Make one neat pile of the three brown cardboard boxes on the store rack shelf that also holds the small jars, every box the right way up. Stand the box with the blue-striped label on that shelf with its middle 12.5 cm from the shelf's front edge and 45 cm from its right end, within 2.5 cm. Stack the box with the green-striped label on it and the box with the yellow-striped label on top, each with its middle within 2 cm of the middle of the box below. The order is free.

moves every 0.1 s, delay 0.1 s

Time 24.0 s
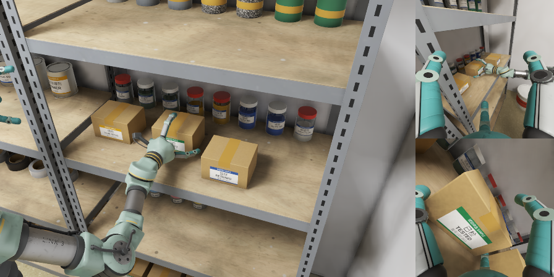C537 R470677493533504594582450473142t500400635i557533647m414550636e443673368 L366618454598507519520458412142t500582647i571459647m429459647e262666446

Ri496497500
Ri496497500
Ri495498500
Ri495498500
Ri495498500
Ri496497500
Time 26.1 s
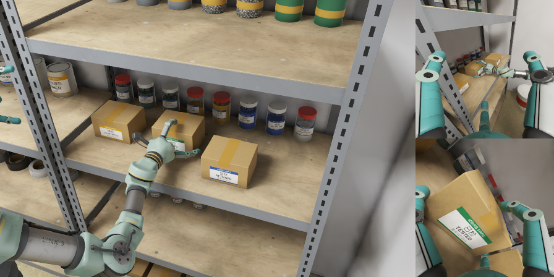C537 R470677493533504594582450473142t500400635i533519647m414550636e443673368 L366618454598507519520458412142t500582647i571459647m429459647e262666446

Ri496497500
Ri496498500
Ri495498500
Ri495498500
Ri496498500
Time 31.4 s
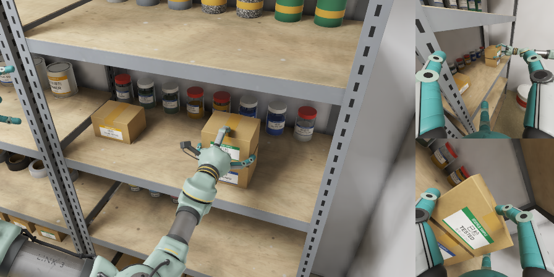C537 R511653454531500595583450473124t500411641i523516648m422551638e466649333 L366618454598507519520458412142t500582647i571459647m429459647e262666446

Rt501532508
Rt501532508
Rt502532508i467481480m543469512
Rt502532508
Rt502532508
Rt502532508
R499498499t501516506i482490492m521485510
Rt500501500i499500500m500500501
Rt500499500i501501500m499501499
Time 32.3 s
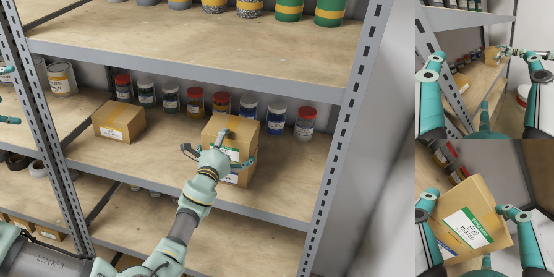C537 R511655454531500595583451473126t500410641i523516648m421552637e465651333 L366618454598507519520458412142t500582647i571459647m429459647e262666446

Rt500499500i502502499m498501499
Rt500498500i503502499m499500499
Rt500499502i510505499m492502497
Rt500497499i523511499m488502494
Rt500492493i535517499m487502493
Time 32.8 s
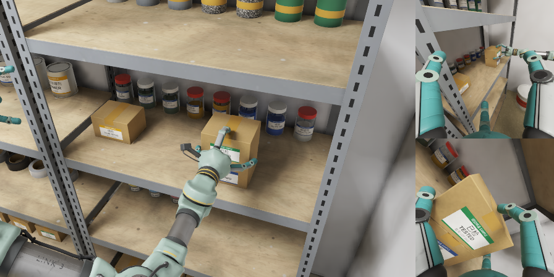C537 R512655454531500595583451473141t500404640i530520648m413556633e465651333 L366618454598507519520458412142t500582647i571459647m429459647e262666446

Rt500483483i542522496m493499496
Rt500486486i545525484m498499499
Rt500493493i537521480m501498501
Rt500497498
hold
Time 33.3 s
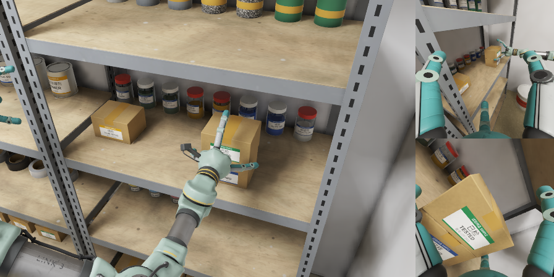C537 R512655454531500595583451473142t500392628i588551634m404555629e465651333 L366618454598507519520458412142t500582647i571459647m429459647e262666446

Rt500499499i504502497
hold
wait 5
R501510499499502500500t500505504i495497504m505497504
R504522500499503499500
R504530500t500505504i495497503m505497503
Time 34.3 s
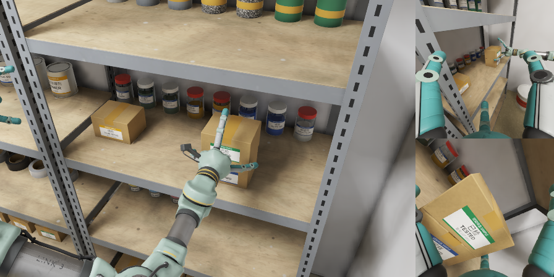C537 R512656454532500595582450472142t500393629i593554630m407554631e465651333 L366618454598507519520458412142t500582647i571459647m429459647e262666446

R502530500500502500500t500506505i495497503m504498503
R500523500i496497503m504498503
R498515499500501500500t500505504i495497504m505497503
Rt500504504i495497504m503498502
R498502499t500499500m503498502
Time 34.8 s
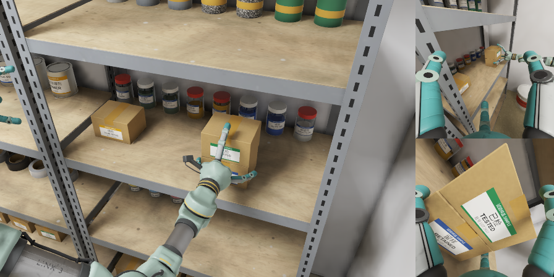C537 R513666454534500594582450470142t500401635i586549636m414550635e460660336 L366618454598507519520458412142t500582647i571459647m429459647e262666446

Ri495497504m504497504
Rt500498498
Ri496498503m501500500
Ri496498503m499500499
Ri496498503
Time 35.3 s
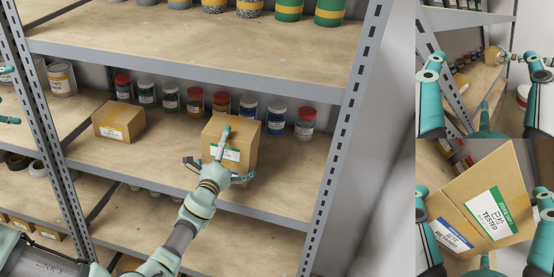C537 R513667454535500594581450470142t500399634i580546640m416548637e459660337 L366618454598507519520458412142t500582647i571459647m429459647e262666446

Ri496498503
Ri496498503
Ri496498503
Ri496498503
Ri495497502
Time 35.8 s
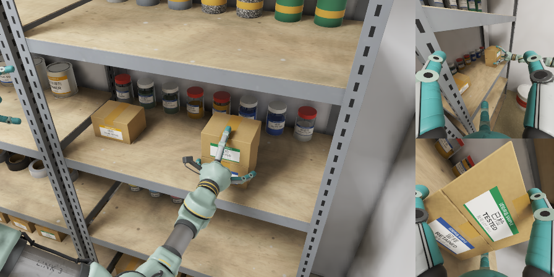C537 R513667454534500594581450470142t500399634i575543645m415549636e459660337 L366618454598507519520458412142t500582647i571459647m429459647e262666446

Rt500502501i497498501m502499501
Rt500508504i490494504m509495505
Rt500513507i481489506m517490509
Rt500516508i475486507m522488510
Ri478487506
Ri481489505
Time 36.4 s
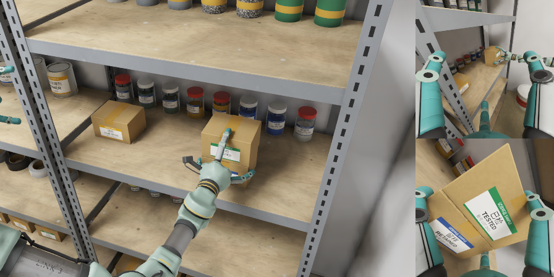C537 R513667454534500594581450470142t500405637i566538648m421546639e459660337 L366618454598507519520458412142t500582647i571459647m429459647e262666446

Rm517489508
R496499500
R491498501
R481498504
R469498509
R458498513
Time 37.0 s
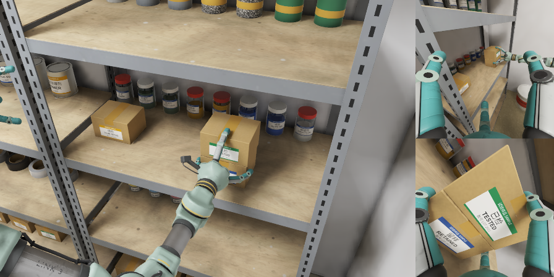C537 R511667455535501594581450470142t500406638i566539648m421546639e459661336 L366618454598507519520458412142t500582647i571459647m429459647e262666446

R452498515e491512503
R450498516e491512504
R450498515i482487505m517488508e491511506
R451499515e490512508
R452499515
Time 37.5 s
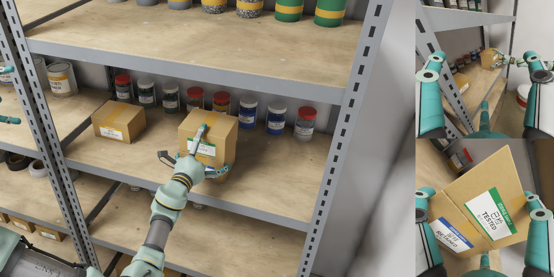C537 R494667460535500594581450470142t500406638i566539648m421546639e456665337 L366618454598507519520458412142t500582647i571459647m429459647e262666446

R457498513
R464498511
R475498507
hold
hold
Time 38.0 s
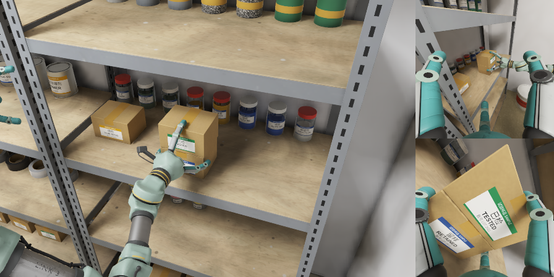C537 R480667465535500594581450470142t500406638i566538648m421546639e452669340 L366618454598507519520458412142t500582647i571459647m429459647e262666445

hold
Rt499510505m517488508
hold
Rt500508503i486491504m513491506
Rt500503502i495497502m504497503
Rt500500499i501500501m499500500
Rt500498498i502501500m499501499
Rt500497498i502501500m499501499
R499499499t500496497i501500499m498501498
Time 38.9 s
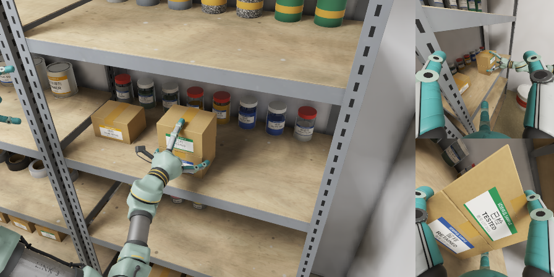C537 R479667465535500594581450470142t500404636i570541647m418548638e452670340 L366618454598507519520458412142t500582647i571459647m429459647e262666445

R499499499t500487490i518510486m488506492
Rt500489491i529516477m486508490
Rt500492494m490506493
Ri513507490
Rt500498499i502502498
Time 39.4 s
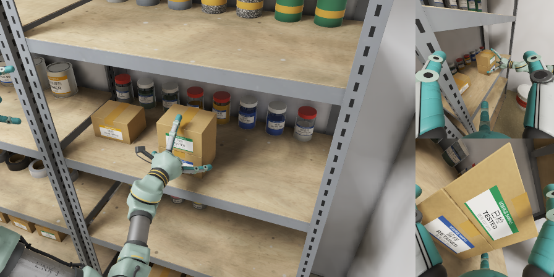C537 R479667465534500594581450470142t500393628i593554630m405555629e452670340 L366618454598507519520458412142t500582647i571459647m429459647e262666445

hold
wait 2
R497499494
R494501488
R485504479
R475507475
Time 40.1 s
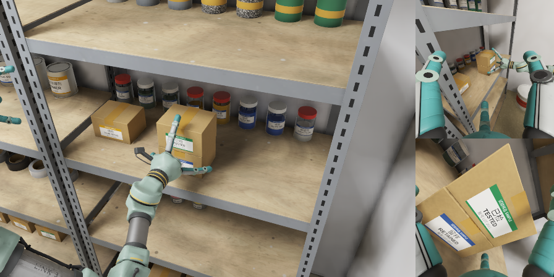C537 R478667463534500594581450470142t500391627i595555629m404556628e451670339 L366618454598507519520458412142t500582647i571459647m429459647e262666445

R460508480e483515482
R447507490
R439505505500500500500
R435504517
R435501527499499500500e471525534
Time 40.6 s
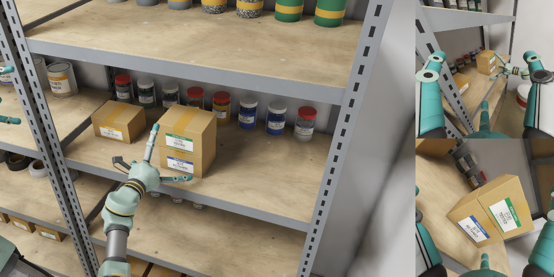C537 R461671459534501594581450470142t500391627i595555629m404556628e444676333 L366618454598507519520458412142t500582647i571459647m429459647e262666446

R436500532e470523541
R438500535499499501500e468521546
R440500538e464520548
R442501540499500501500e460518551
R443501543e458514552
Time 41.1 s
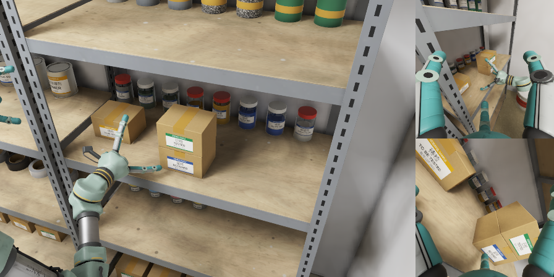C537 R437672472534502594582450471142t500391627i595555629m404556628e431686347 L366618454598507519520458412142t500582647i571459647m429459647e262666446

R445502544
R448503546499499500500
R453504544
R460506541e465499543
R470506532e474497533
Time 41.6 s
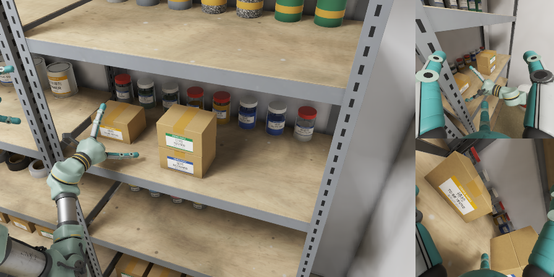C537 R416673490534503594582450472142t500391627i595555629m404556628e414691367 L366618454598507519520458412142t500582647i571459647m429459647e262666446

R480505523
R490503513
hold
hold
hold
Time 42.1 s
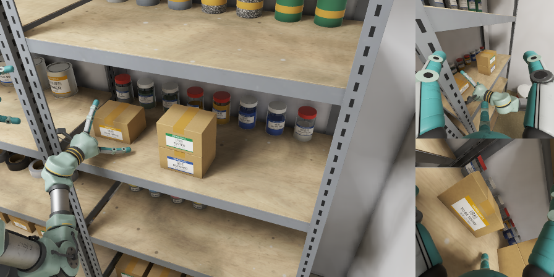C537 R409676498533503594582450472142t500391627i595555629m404556628e406690376 L366618454598507519520458412142t500582647i571459647m429459647e262666446

hold
hold
hold
R502499498
R503499498
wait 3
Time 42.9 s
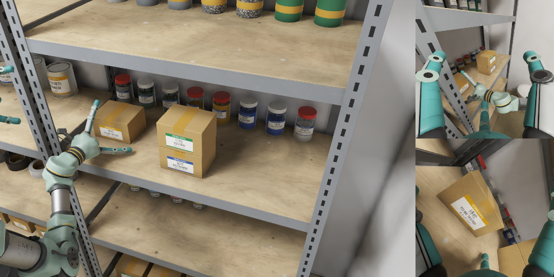C537 R410676498533503594582450473142t500391627i595555629m404556628e407690375 L366618454598507519520458412142t500582647i571459647m429459647e262666446

hold
R504500511500501500500t500505504i495497504m505497504
R508501524
R511501532i495497504m505497504e501486531
R512501532t500506505i496497503m505497503
R509500524t500506505i496497503m504497503
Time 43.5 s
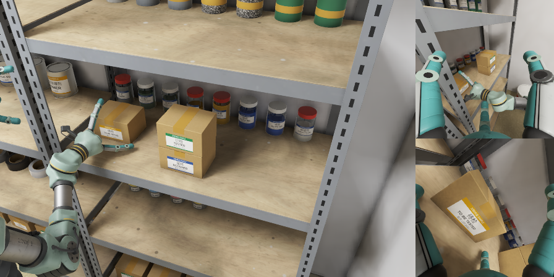C537 R412676503534503594582450472142t500395631i591553632m409553632e406688380 L366618454598507519520458412142t500582647i571459647m429459647e262666446

R507499516i496497502m504497502
Rt500505504i497498502m504497503
R502498502t500505504i497498503m504498504
Rt500500499i496498504m504498504
Rt500499499i495497504m500500499
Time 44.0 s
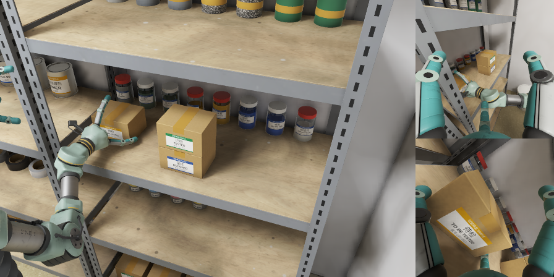C537 R415677510534503594582450472142t500402636i586549636m414549636e407685386 L366618454598507519520458412142t500582647i571459647m429459647e262666446

Ri494497505
Ri494497504
Ri495497504
Ri494497504
R499498498i495497503
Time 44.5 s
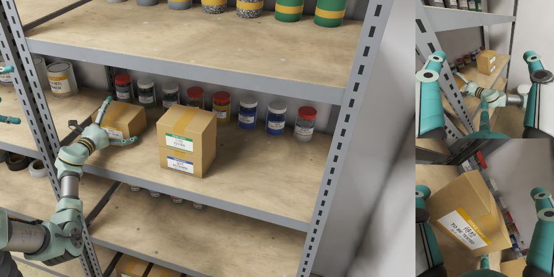C537 R415677511534503594582450472142t500401635i579546641m415549635e407685386 L366618454598507519520458412142t500582647i571459647m429459647e262666446

Ri495497503
Ri495497503m499501500
hold
Ri496498501
Ri496497500
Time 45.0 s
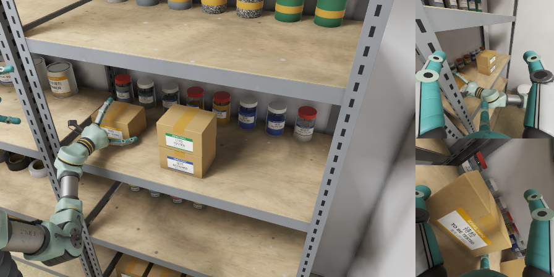C537 R414677510534503594582450472142t500401635i571541646m414550635e406685386 L366618454598507519520458412142t500582647i571459647m429459647e262666446

Ri496498500
Ri496498500m499500500
Ri496498500
Ri496498500
Ri497498500m499501499
Ri497498500
Ri497498500m498501499
Ri497498500
Ri497498500m499500499
Ri497498500m499501499
Ri497498500
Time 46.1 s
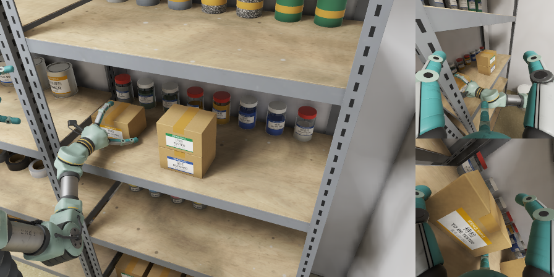C537 R414677510534503594582450472142t500401635i558533647m410552633e406685386 L366618454598507519520458412142t500582647i571459647m429459647e262666446

Ri497498500m498501499
Ri496498500
Ri496498500
Ri496498500m499501499
Ri496498500
Ri496498500
Ri496498500
Ri496498500m499500499
Ri496497500
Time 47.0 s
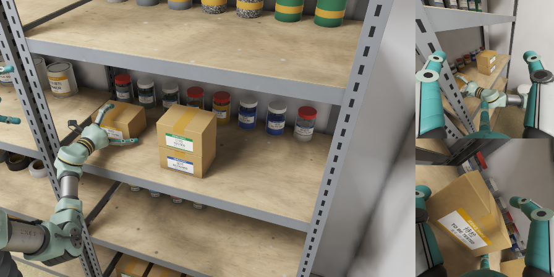C537 R414677510534503594582450472142t500401635i549529647m408553631e406685386 L366618454598507519520458412142t500582647i571459647m429459647e262666446

Ri496497500
Ri496497500
Ri496498500
Ri496498500
Ri496498500
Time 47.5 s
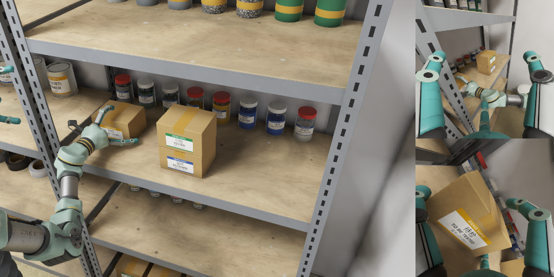C537 R414677510534503594582450472142t500401635i544525647m408553631e406685386 L366618454598507519520458412142t500582647i571459647m429459647e262666446

Ri496497500
Ri496497500
Ri496497500
Ri495498500
Ri495498500
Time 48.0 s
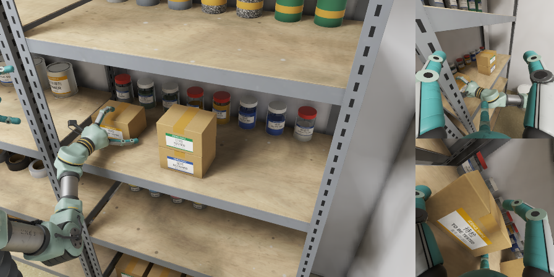C537 R414677510534503594582450472142t500401635i539522647m408553631e406685386 L366618454598507519520458412142t500582647i571459647m429459647e262666446

Ri495498500
Ri495497500
Ri495497500
Ri495497500
Ri495497500
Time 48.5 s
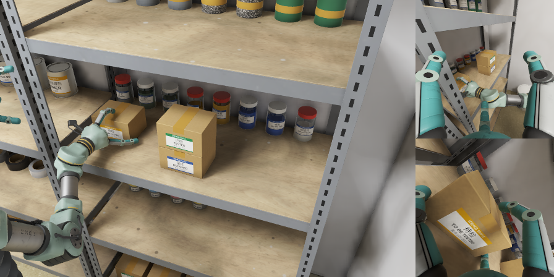C537 R414677510534503594582450472142t500401635i532518647m408553631e406685386 L366618454598507519520458412142t500582647i571459647m429459647e262666446

Ri495497500
Ri495497500
Ri495497500
Ri495497500
Ri495497500
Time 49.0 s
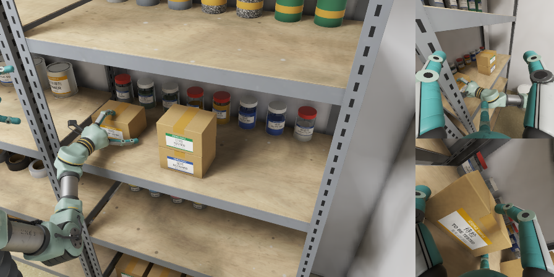C537 R414677510534503594582450472141t500401635i525515647m408553631e406685386 L366618454598507519520458412142t500582647i571459647m429459647e262666446

Rt500522511i493496497m505497504
Rt500537515i481489490m518490512
Rt500545513i471482480m530483516
Rt500539509i467478476m535479517
R501498499t500534507i468476475m535477517
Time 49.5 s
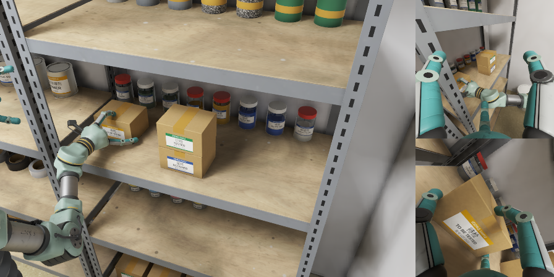C537 R414677510534503594582450472127t500416644i520516647m411554633e406685386 L366618454598507519520458412142t500582647i571459647m429459647e262666446

Ri468475475m535477517
Rt500531506i468475476m535478517
hold
R501495499t500530506i469476477m536478517
R503489500
R506477501m537479517
R512461502
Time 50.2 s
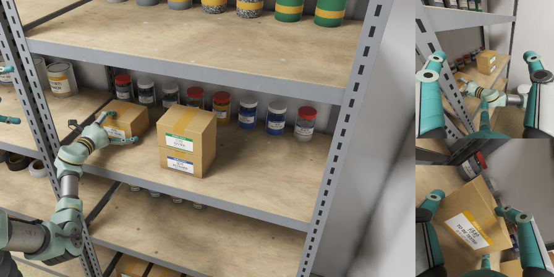C537 R415676511534504594582450472125t500417644i520517647m413554634e407685387 L366618454598507519520458412142t500582647i571459647m429459647e262666446

R517446501t501529506i468476477m538479517e524483514
R523436499e530478516
R527431495t501528506m538479517e535475515
R532431491501500499500e537475512
R537433485t501527506i468477477m539479516e539475507
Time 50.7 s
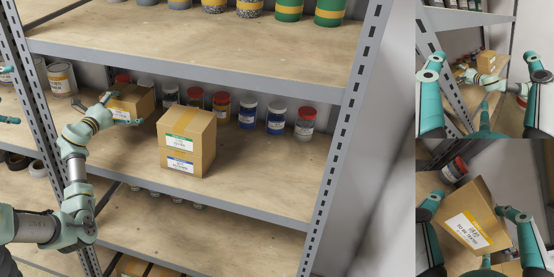C537 R423655511534504594582450472125t500417644i521517647m414555634e415679391 L366618454598507519520458412142t500582647i571459647m429459647e262666446

R540437480502501499500e541475502
R544442474t501526506
R547447468t501527506i467478478m538479516
R549454463502500499500
R551461458t501527506i467479477e547480471
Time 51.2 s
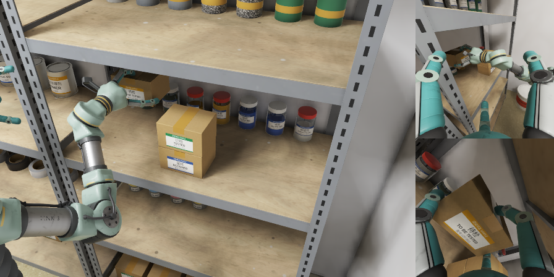C537 R439632503535503594581450471125t500417644i521516648m416555635e432669391 L366618454598507519520458412142t500582647i571459647m429459647e262666446

R552468454502501499500t501527506i466479477m538479516e548480463
R553475451t501527506
R553484448t501527506
R553493446t502527506m539479515
R549502446t502527506i467480478m539479516
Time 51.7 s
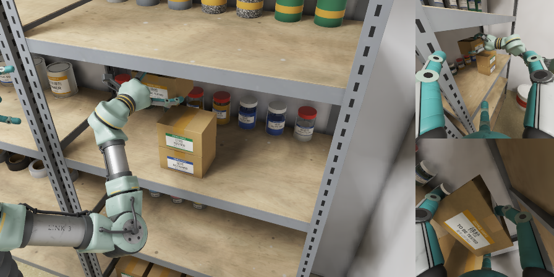C537 R461622485536501593581450470124t500417644i521516648m416555634e450662376 L366618454598507519520458412142t500582647i571459647m429459647e262666446

R544511449502500499500t502527506e525491434
R535517457t502527506m539478516
R524518469t502527506i467480479
R514513480t502527506
R506507490t502527506i466480478
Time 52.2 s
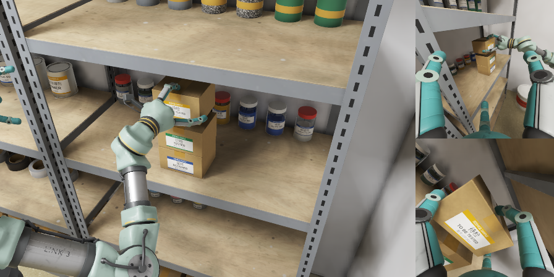C537 R476628468535500594581450469124t500417644i521516648m417556635e460659351 L366618454598507519520458412142t500582647i571459647m429459647e262666446

Rt502527506i465480477
R499499499500501500500t502527506
Rt502527506m540477516
R498497499t502527506i466480478
Rt502526506
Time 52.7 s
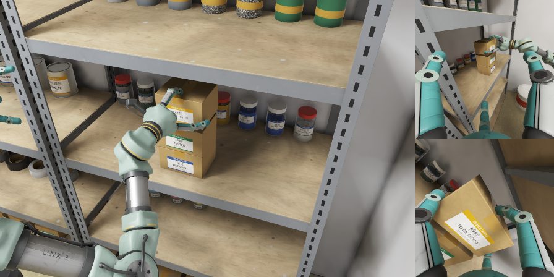C537 R478629466536500593581450469124t500417644i521517648m417556635e460659348 L366618454598507519520458412142t500582647i571459647m429459647e262666446

Rt502526506
R497500499t502526506i465480477
R497503499501500500500t502526506
R496506498t502526506i466480477
R496506498t502526506
R497504498501501500500t502526506
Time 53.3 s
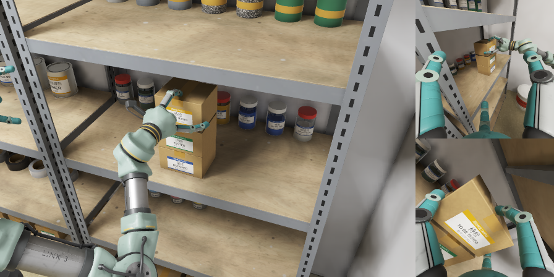C537 R477631466536500593581451469124t500417644i521517648m417556635e460660348 L366618454598507519520458412142t500582647i571459647m429459647e262666446

Rt502526506m541477516
Rt502526506
R498499499501500500500t502526506i466481478
Rt502526506
Rt502526506
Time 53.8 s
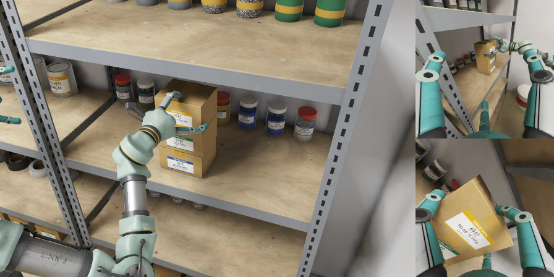C537 R477632466537500593581451468124t500417644i521517648m417556635e458662348 L366618454598507519520458412142t500582647i571459647m429459647e262666446

Rt502526506i467481479
R498499499t501514504i480489490m522488512
Rt500501501i498499500m502499502
Rt500499500i501501500m498500500
Rt500498500i502501499m498500499
Rt500498500i502501499m498500499
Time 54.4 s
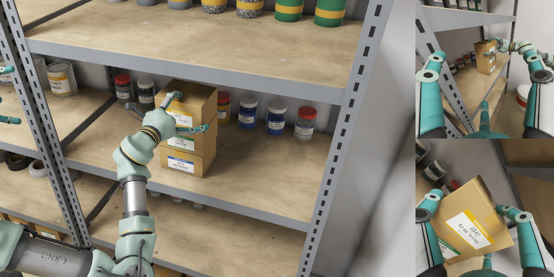C537 R477632466537499593581452468130t500415643i523518649m414558633e458662348 L366618454598507519520458412142t500582647i571459647m429459647e262666446

R498499499499500500500t500497500i508503498m495500497
Rt500495497i521509498m493500496
Rt500486490i534516498m493499496
Rt500481484i540520498m495497498
Rt500483487i546525487
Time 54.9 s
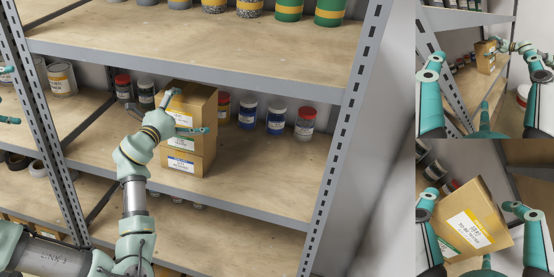C537 R477632466537500593581451468142t500407640i542526648m407559629e458662347 L366618454598507519520458412142t500582647i571459647m429459647e262666446

Rt500491492i540522481m498498500
Rt500497498i527515483
hold
hold
R499498499
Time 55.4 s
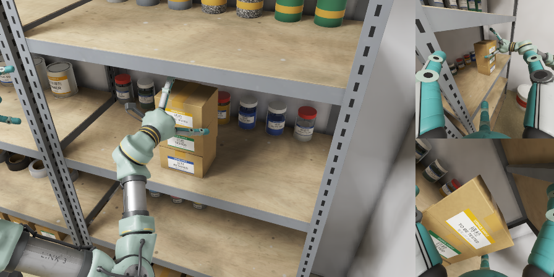C537 R477632466537500593581451468142t500391627i593554631m404556628e458662348 L366618454598507519520458412142t500582647i571459647m429459647e262666446

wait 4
R498498500
R497498500
hold
hold
R498498499
Rm500499500
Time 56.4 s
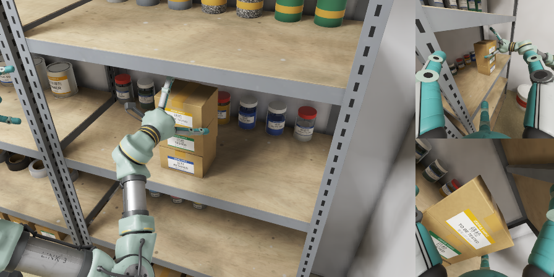C537 R477632466537500593581451468142t500391627i595555629m404556628e458662348 L366618454598507519520458412142t500582647i571459647m429459647e262666446

hold
hold
R498499494
R497501487
R493505474
R489507460
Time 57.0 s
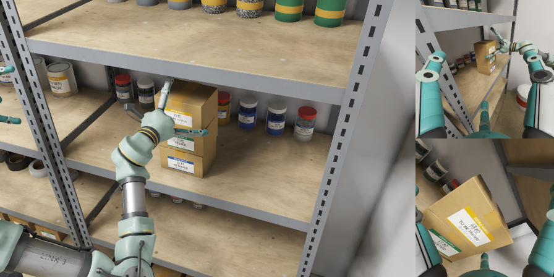C537 R476633464537500593581451468142t500391627i595555629m404555629e458662347 L366618454598507519520458412142t500582647i571459647m429459647e262666446

R482506450e494504452
R477503446e492503450
R478499454e493501458
R483497465e494500470
R490496480e497499483
